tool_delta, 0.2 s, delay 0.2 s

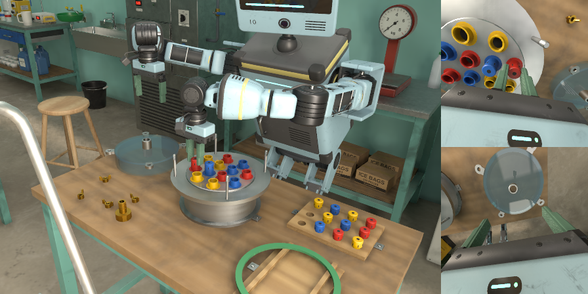R -239 427 1294, 0 100 0, -79 0 62, 110. L -68 531 1018, -1 100 0, -79 -1 61, 25. Base. Camera 1522, 1 43 90, 100 -1 0

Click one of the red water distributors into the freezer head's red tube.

R499500499500500500500 L499499499500499500512 B500500500
